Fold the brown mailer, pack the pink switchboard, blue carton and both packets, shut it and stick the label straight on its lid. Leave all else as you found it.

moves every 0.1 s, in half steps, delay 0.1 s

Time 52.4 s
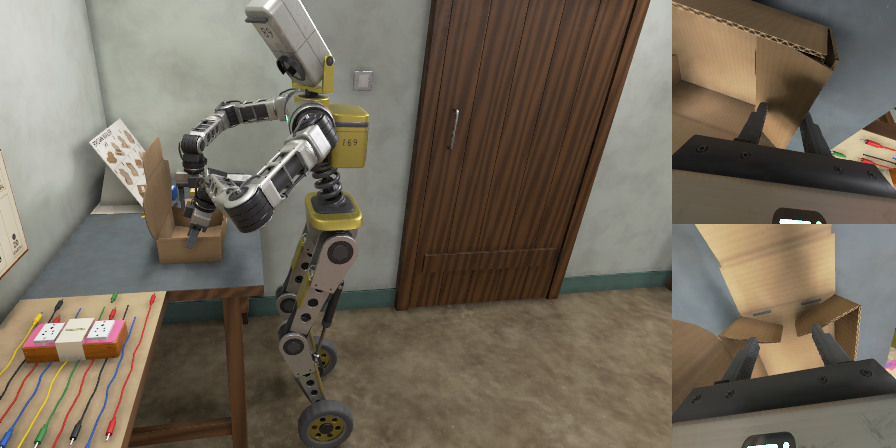C525 R387649587498600498598503518074e401583658 L398653533459591506517515403046e456595465

L500540494476500494493
L502532482484500498500
L502524478493500498478
L503530480
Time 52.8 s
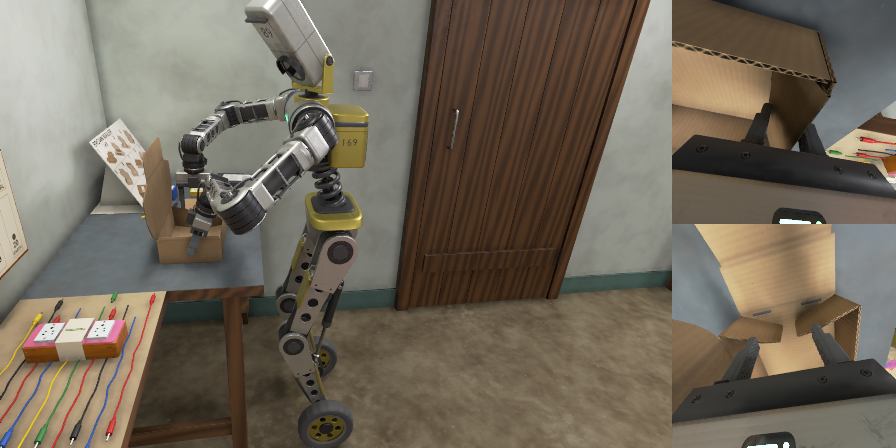C525 R387649587498600498598503518074e401583658 L398659531461592494517501401024e450599470

L500536489499500498492e506504498
L499530492
L500522496
L500524496
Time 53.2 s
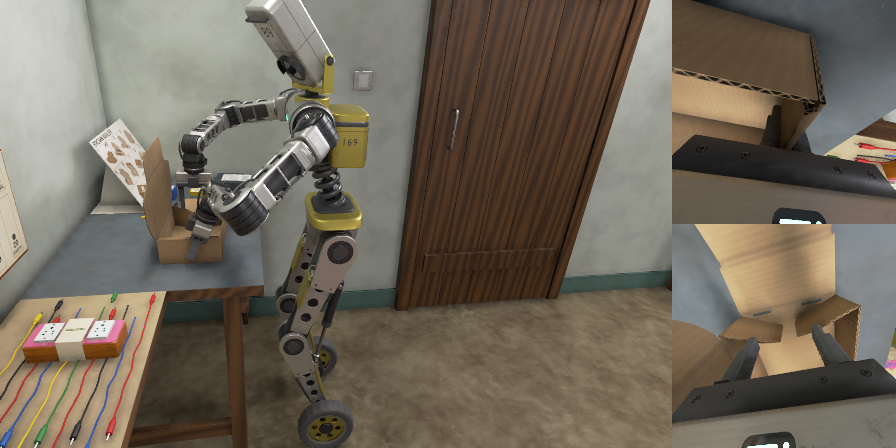C525 R387649587498600498598503518074e401583658 L399663529461592493518500402010e452599469

L500530496
L500538496
L500544496
R503524507 L500542496
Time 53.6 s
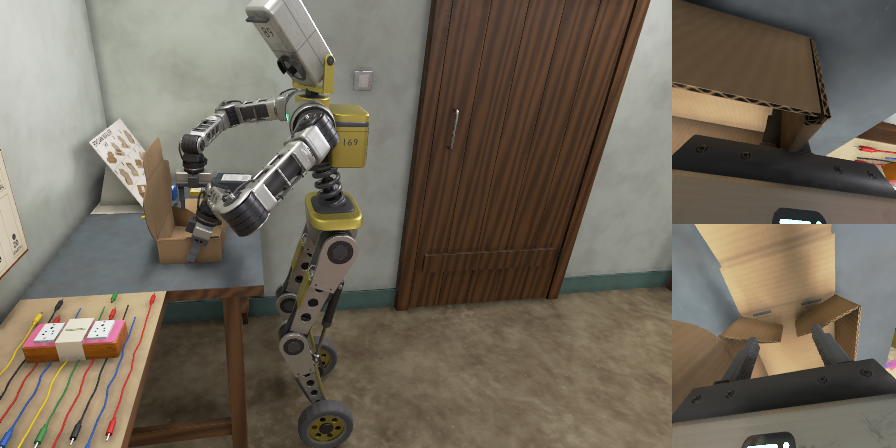C525 R387649587498600498598503518074e401583658 L399665529462592493518500402010e452600470

hold
hold
hold
hold
